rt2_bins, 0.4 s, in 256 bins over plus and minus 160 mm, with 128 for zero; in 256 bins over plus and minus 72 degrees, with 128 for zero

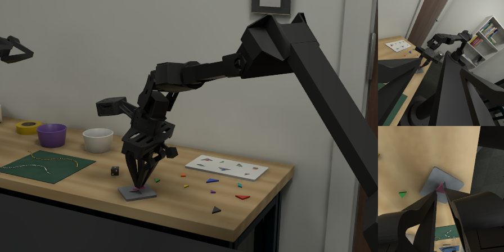R 358 48 27, -2 26 -97, -100 -8 0, 14. L 320 289 258, 5 -98 -17, -92 -11 38, 66. Camera -554 -501 456, 86 42 -29, 44 -90 1

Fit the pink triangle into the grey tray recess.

0 127 129 123 128 128 128 205 128 128 128 128 128 128 0
